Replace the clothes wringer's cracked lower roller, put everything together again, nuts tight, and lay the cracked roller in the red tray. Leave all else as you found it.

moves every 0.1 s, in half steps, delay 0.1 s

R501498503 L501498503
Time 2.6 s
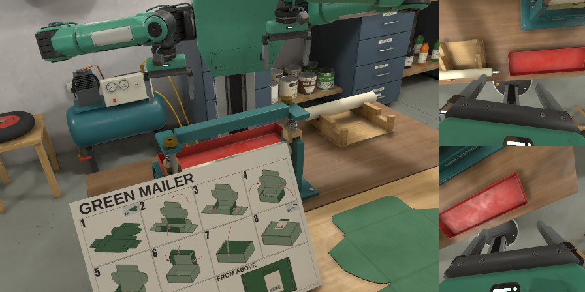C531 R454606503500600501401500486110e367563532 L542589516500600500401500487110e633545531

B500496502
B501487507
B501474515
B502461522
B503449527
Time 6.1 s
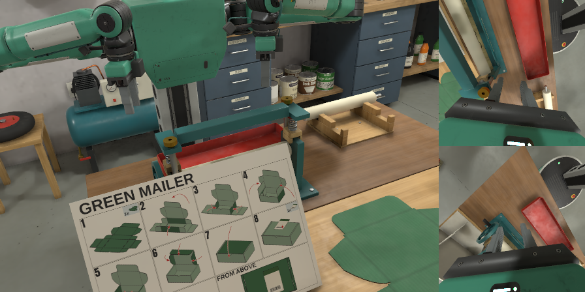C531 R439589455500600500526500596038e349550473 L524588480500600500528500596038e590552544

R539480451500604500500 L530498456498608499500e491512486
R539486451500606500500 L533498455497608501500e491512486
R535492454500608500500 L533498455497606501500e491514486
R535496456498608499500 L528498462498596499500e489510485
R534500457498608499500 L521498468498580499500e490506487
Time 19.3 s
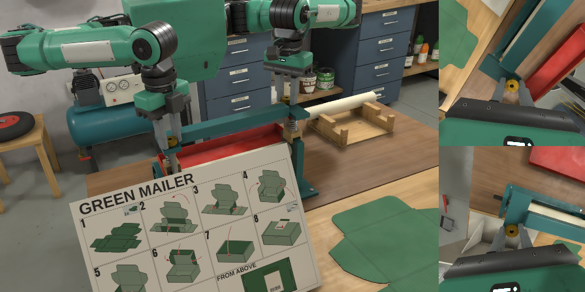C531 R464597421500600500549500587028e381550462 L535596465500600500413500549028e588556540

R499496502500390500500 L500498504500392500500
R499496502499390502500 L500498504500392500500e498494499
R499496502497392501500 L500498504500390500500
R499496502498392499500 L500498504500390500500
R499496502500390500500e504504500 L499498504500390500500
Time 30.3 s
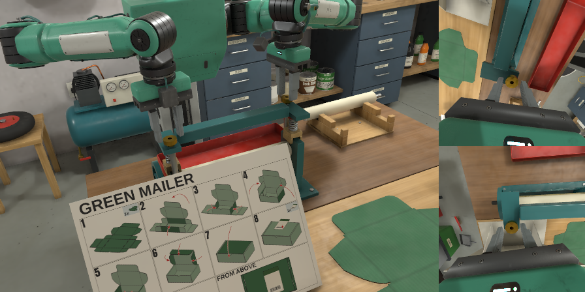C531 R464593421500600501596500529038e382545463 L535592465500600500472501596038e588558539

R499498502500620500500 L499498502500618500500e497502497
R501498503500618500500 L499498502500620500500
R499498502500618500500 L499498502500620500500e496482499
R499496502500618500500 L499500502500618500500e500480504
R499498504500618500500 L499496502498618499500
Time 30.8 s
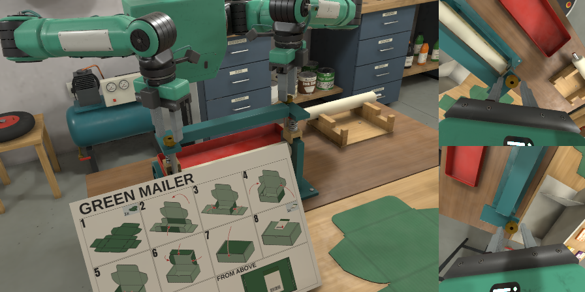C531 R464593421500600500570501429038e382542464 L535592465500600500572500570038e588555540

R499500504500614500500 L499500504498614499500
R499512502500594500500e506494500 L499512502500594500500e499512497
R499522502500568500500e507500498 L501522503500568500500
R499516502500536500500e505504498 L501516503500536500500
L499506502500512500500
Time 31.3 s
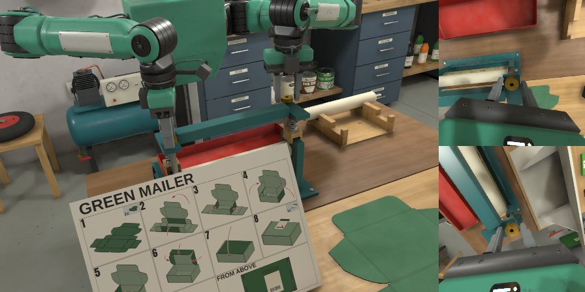C531 R464596421499600500504500400038e382541464 L535595465501600500600499504038e588558540

hold
R499498504500500500500
hold
hold
R499498502500500500462 L499498504500500500462
hold
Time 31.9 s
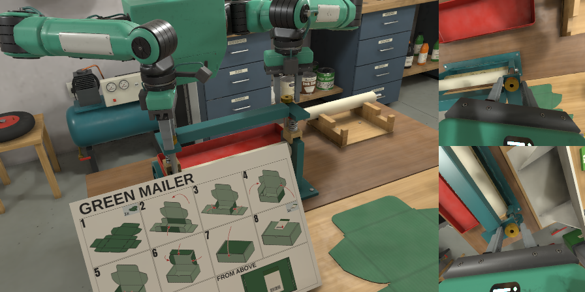C531 R464596421499600501503501400029e382541464 L535595465501600500600499503029e588558540

hold
hold
R499498502500492500500 L499498502500492500500
R499498502500456500500 L499498502500456500500
R501498503500416500500 L501498503500416500500
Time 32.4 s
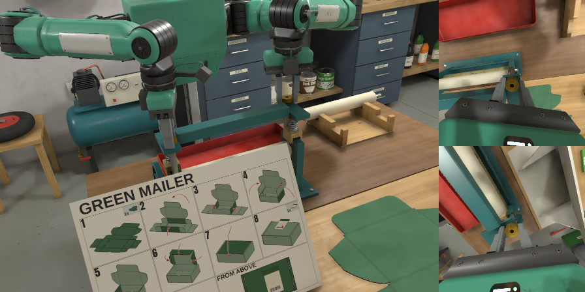C531 R464596421499600501516501401028e382541464 L535595465501600500599499516029e588558540

R501498503500396500500 L501498503500396500500
R501498503500392500500 L499498502500392500500e498494499
R501498503500390500500 L499498502500390500500
R499498502500390500500 L499498502498390499500
R499498502500390500500e503508497 L499498502498390499500e497494501
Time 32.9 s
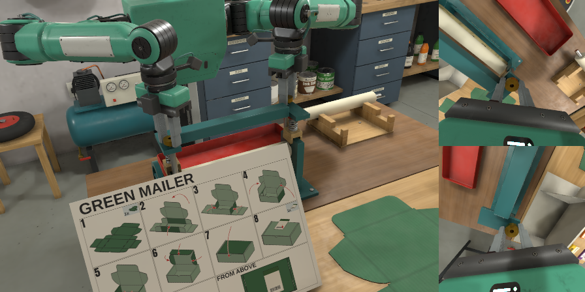C531 R464596421499600501591501458028e382545463 L535595465501600500542500591029e588557540

R499498502500392500500 L499498502500390500500
R499498502500392500500 L499498502500390500500
R499498502500390500500 L499498502500392500500e498494499
R499496504500390500500 L499498502500392500500
R499496504500390500500 L499498502500390500500
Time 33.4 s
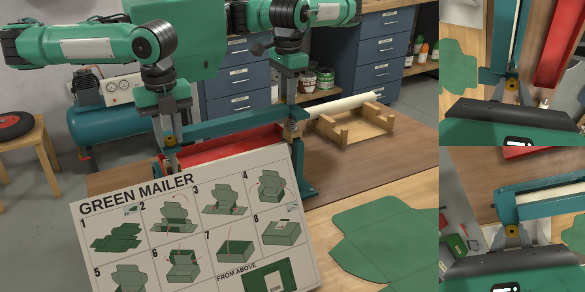C531 R464596421499600500584500554028e381547463 L535595465501600500447500585029e588555540

R499496504500392500500 L499498502498390499500
R499496504500392500500e505506498 L499498502498390499500e498492499
R499496504500390500500 L499498502500392500500
R497496503500390500500 L499498502500392500500
R497496503500390500500 L499498502500390500500e496490499
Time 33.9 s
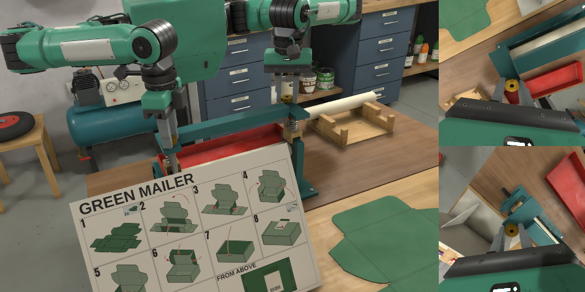C531 R465596421500600501501499600028e381549462 L535595465500600500400500501029e588553541

R497496501500390500500 L499498502500390500500
R497496501500392500500 L499498502500390500500
R497496501498392499500e505504498 L499498502500392500500
R497496501498390499500 L499498502500392500500
R497496501498390499500 L501498503498390499500e496488499
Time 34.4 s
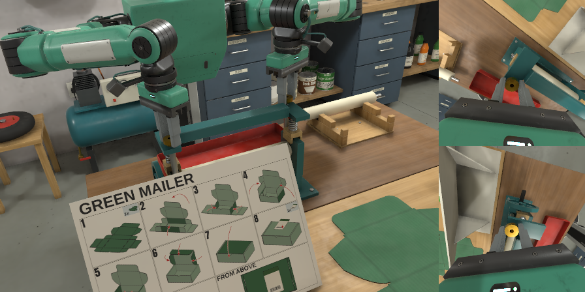C531 R464596421500600501416499555028e381551462 L535595465500600500444500417029e588551541

R497496501498392499500 L501498503499390497500
R498496499498392499500 L501498503501390498500
R498496499500392500500 L501498503500390500500e496490499
R498496499498398499500 L501498503500398500500
R500496500498434499500 L501498503500436500500
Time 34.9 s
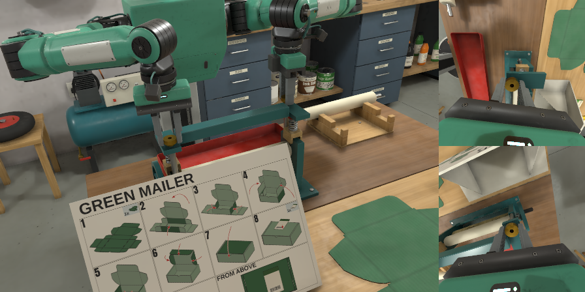C531 R464596421500600501408500461028e382553462 L535595465500600500538499408028e588548542

L501498503500476500500
hold
hold
R500496500500500500510 L501498503500500500510
hold
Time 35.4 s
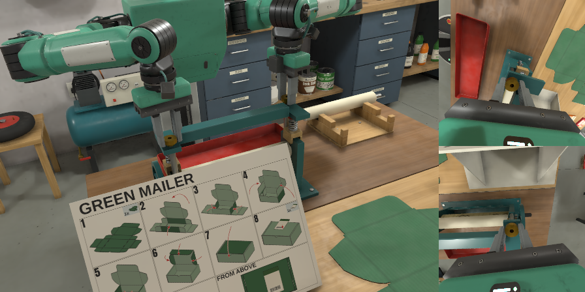C531 R464596421500600501413500451032e382553462 L535595465500600500548499412030e588548542

hold
hold
R499496504498504499500 L499496504500504500500
R499488504498524499500e506486500 L497486503500524500500
R499478502500550500500e508484501 L499476504500548500500
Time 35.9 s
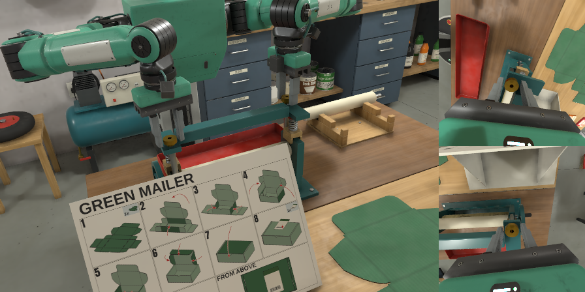C531 R464595421500600500410500457038e381552462 L535594465500600500542500409038e588548542

R501480503500580500500e511488500 L499480502500580500500
R501492503500604500500e506496500 L499492502500604500500
R499498502500616500500e506496500 L499500502500616500500
R499498502501618498500 L499500502500618500500
R499498502501618498500 L499498502500618500500e498510495
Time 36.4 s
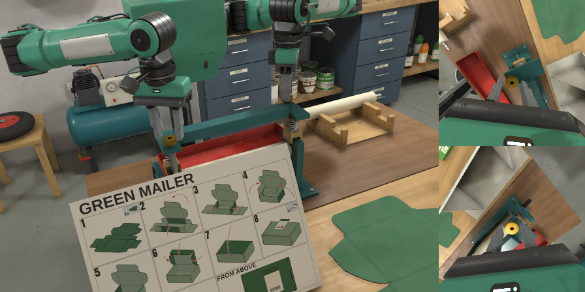C531 R464593421500600500411500545038e382550462 L535592465500600500455500411038e588550541

R499498502500618500500 L499496502500618500500
R499498504500620500500 L501496503500620500500
R500498504500620500500 L501500503500620500500e497512492
R499498502500618500500 L499500502500618500500
R499498502500618500500e506488502 L499498502500618500500
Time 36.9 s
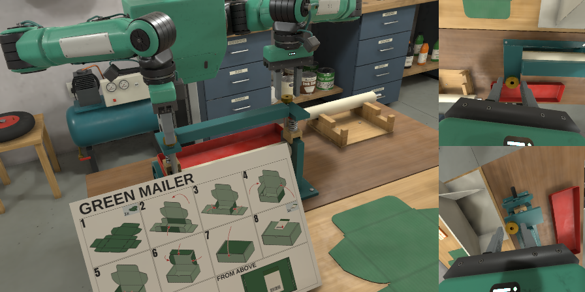C531 R464593421499600500498500600038e382548463 L535592465501600500400501499038e588552541

R499498502501618498500 L499498502500618500500e499508497
R501496503501618498500 L499498502500618500500
R499498502500618500500 L499498504500618500500
R499498502500620500500 L499500502500618500500e498512495
R499498502500620500500 L499498502500620500500
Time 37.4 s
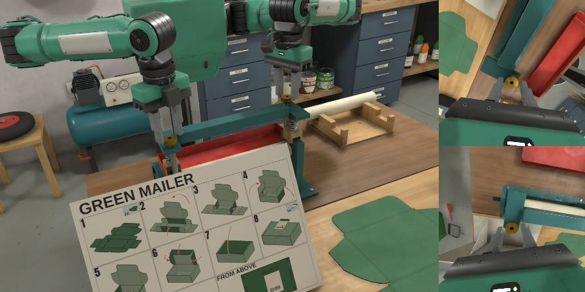C531 R464593420500600500588500548038e382545463 L535592465500600500452500587038e588554540

R499498504500618500500 L499496502500620500500e496506494
R499498504500618500500 L499498504500618500500
R499498502500618500500 L501498503498618499500e499506497
R499498502500618500500 L501498503498618499500
R501498503500618500500e507482505 L501498503500618500500
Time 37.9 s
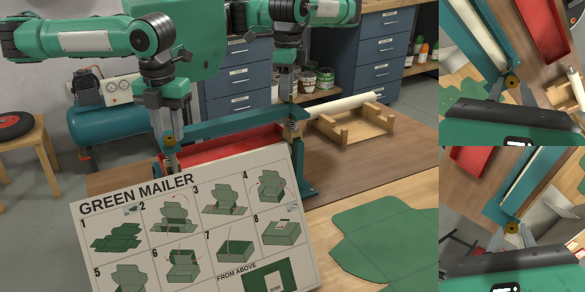C531 R464593420500600500584500445038e382542464 L535592465501600499555500584038e588556540

R500498504500618500500 L499500504500618500500
R499498502500614500500 L499500502500616500500e496506494
R499510502501594498500 L499510502500594500500
R499520502501568498500 L499518502500568500500
R499516502500538500500 L499516502500536500500
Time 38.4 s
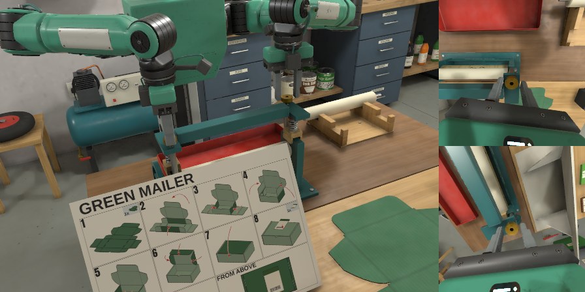C531 R464595421500600500509500400038e382540465 L535594465501600500600499509038e588559539

R499504502
hold
hold
R499498502500500500462 L499498502500500500462
hold
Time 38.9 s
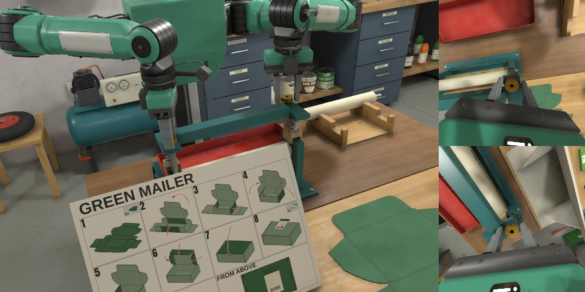C531 R464596421500600500503500400038e382540465 L535595465501600500600499503029e588559539

hold
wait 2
R499498502 L499498502
R499496502500492500500 L499496502500492500500
R499496502500454500500 L499496502500456500500e498492499
R499496502500414500500 L499496502500414500500
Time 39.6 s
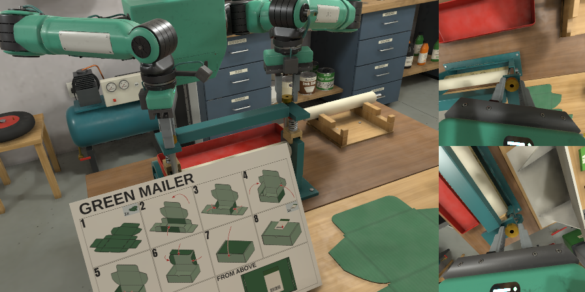C531 R464596421500600500509500400028e382540465 L535595465501600500600499509029e588559539

R499496502500394500500 L499496502500394500500
R499496502500388500500 L499496502498390499500
R499496502500388500500 L499496502498388499500e498492499
R499496502498390499500 L501496503500388500500
R499496502498390499500 L501496503500388500500
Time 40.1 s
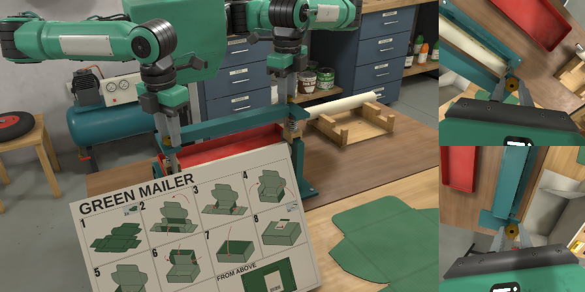C531 R464596421500600501587500451028e381544464 L535595465501600500549500587029e588557540

R500496500497388501500e508506497 L501496503500390500500
R500496500498388499500 L501496503498390499500
R500496500498390499500 L501496503498388499500e498490499
R500496500497390501500 L501496503500388500500
R500496500498388499500 L501496503500388500500
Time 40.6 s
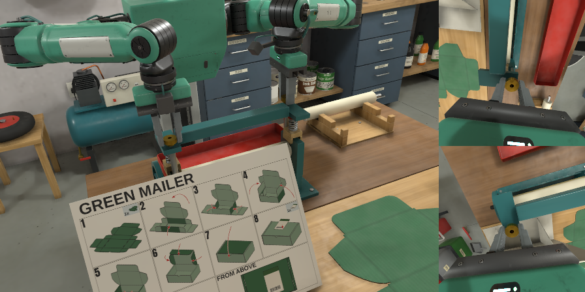C531 R464596421500600501588500547028e381546463 L535595465501600500452501588029e588556540

R500496500498388499500 L501496503500390500500e498494499
R499496502497388501500 L501496503500390500500
R499496502497390501500 L501496503500388500500
R499496502498390499500 L501496503500388500500e498494499
R499496502498388499500 L501496503500390500500
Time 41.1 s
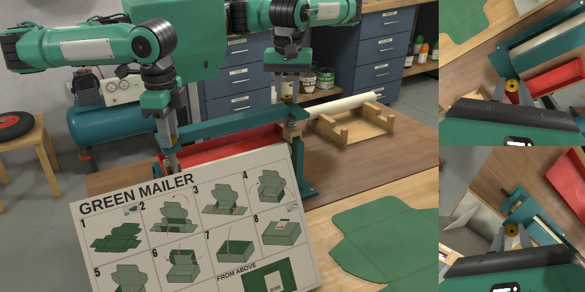C531 R464596421500600501506499600028e381549462 L535595465500600500400500506029e588554541

R499496502497388501500e507502498 L499496504500390500500
R499496502497388501500 L499496504500388500500
R499496502498388499500 L499496504500388500500e496488499
R500496500498390499500 L499496504500390500500
R500496500498390499500 L499496502500388500500
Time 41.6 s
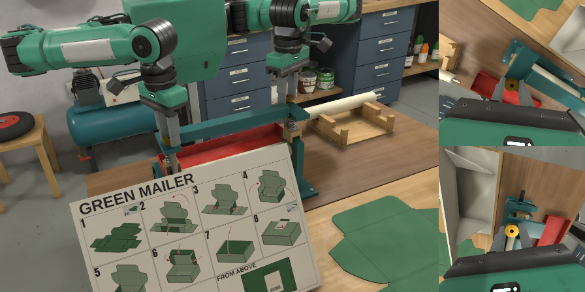C531 R464596421500600501418499558028e382551462 L535595465500600500442500418029e588552541

R500496500498388499500 L501496503500388500500e496488499
R499496502498388499500 L499496502501390498500
R499496502500390500500 L499496502501390498500
R500498500500396500500e507502498 L499498502500396500500
R500494500499434502500 L501494503498434499500
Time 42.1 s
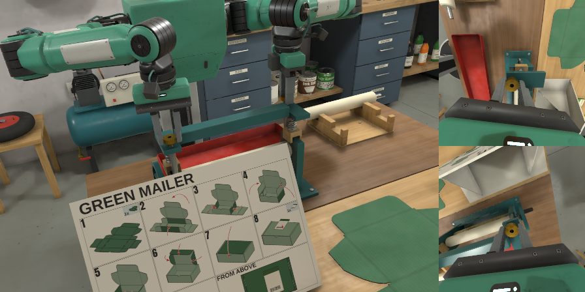C531 R464595421500600501408500462028e382552462 L535594465501600500538500408028e588549541

R499490502497476501500 L501492503498474499500
R499490502 L499490502
R499492502 L499490502
R501492503500500500500
R500496504 L499496504
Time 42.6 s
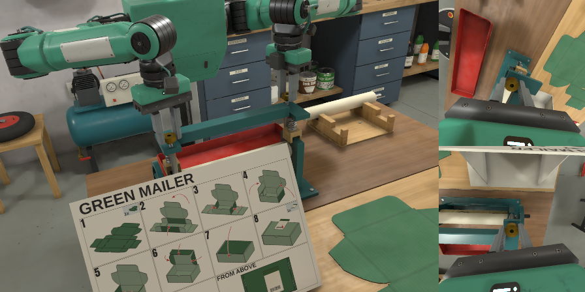C531 R464594420499600500417500444028e382551462 L535593465501600499556499417028e588548542

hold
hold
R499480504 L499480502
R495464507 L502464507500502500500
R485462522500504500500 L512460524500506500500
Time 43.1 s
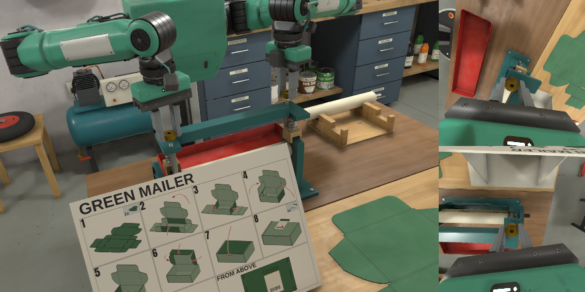C531 R464590421499600500417500444028e382550462 L535589465501600500555499417028e587546542

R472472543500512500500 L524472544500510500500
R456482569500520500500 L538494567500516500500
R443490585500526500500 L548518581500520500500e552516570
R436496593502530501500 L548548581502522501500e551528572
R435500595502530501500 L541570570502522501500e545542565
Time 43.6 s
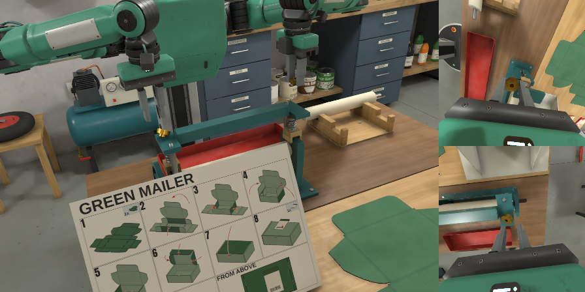C531 R452586438499600499408499461002e365549466 L545591481501600499542499409028e599549557

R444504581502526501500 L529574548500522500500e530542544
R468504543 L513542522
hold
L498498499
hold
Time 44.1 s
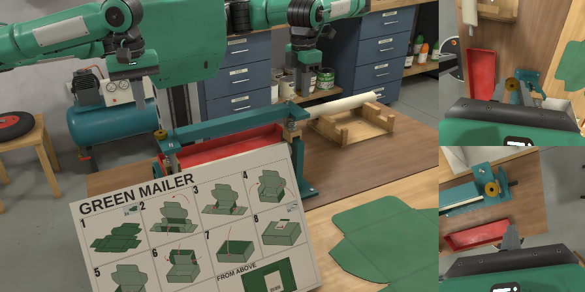C531 R445587448499600500404499472000e357550470 L549601487501600499533499406028e603554563

hold
R510498487500524500540 L503524508500506500500
R521500469500548500540 L506554513500514500500
R531502460500560500540 L511582517500522500500
R531500460498562499540 L512598518500526500500
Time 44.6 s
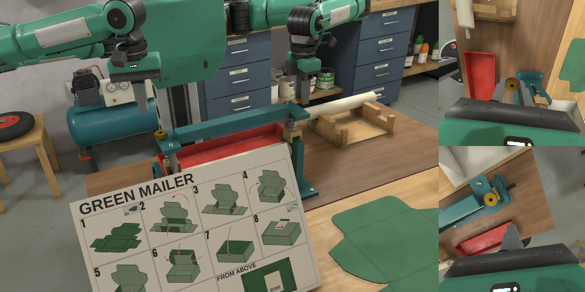C531 R449587443499600501400499499000e361549468 L550611489501600499525499403028e604559565

R528498462498564499540 L510606519500528500500e509544514
R526500461498564499532 L508608518500528500500e505542509
R526502461500570500500 L506608513500528500500e501544503
R525506465500570500500 L505608510500526500500e500544500
R519512473498546499500e526498493 L502596505500524500500
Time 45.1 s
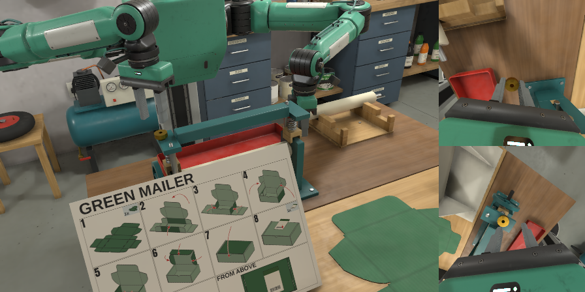C531 R456588432499600501418498557042e371548465 L552641493501600500499500400028e606571568

R511518483498518499500 L500580504500520500500
R503522493 L499558504498514499500
R500528500 L497540501498508499500
R499526502 L498526499
R497524501 L499522502
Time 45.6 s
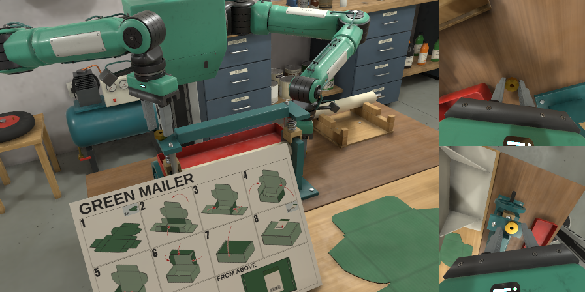C531 R458595430499600500423499564042e372550464 L552656493501600499488500401028e605577567

R497514501 L499514502
R499504504
hold
hold
hold
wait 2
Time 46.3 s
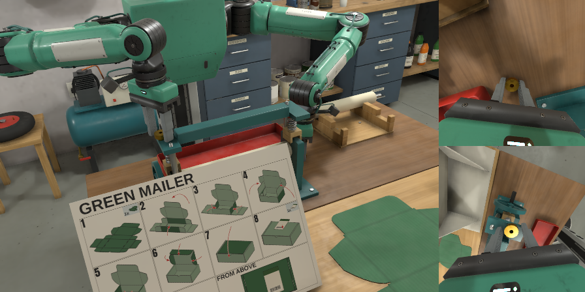C531 R458597430499600500423499563042e372551464 L552657493501600499488500401028e605578567

hold
R502498501501500498460
R502498501501500498460
R500498500500500500461
hold
R499496502
R499480504
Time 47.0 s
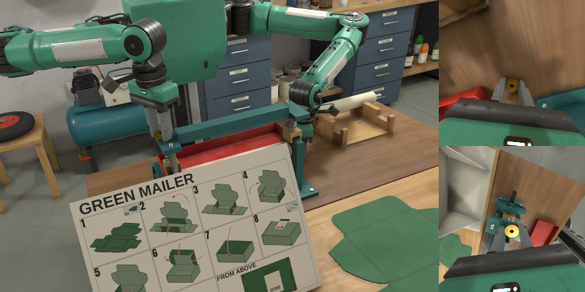C531 R458597430499600501423499563029e372551464 L552657493501600499488500401028e605578567

R496464505
R486460520
R474470539
R455482564
R442492582e432494525
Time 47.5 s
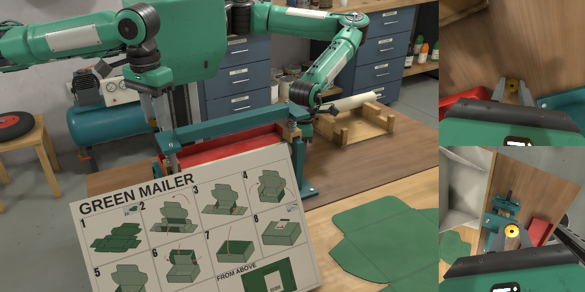C531 R453589437500600500423500563029e366548466 L552657493501600499488500401028e605578566

R436498593
R435502595
R436514593
R438528592
R442544587
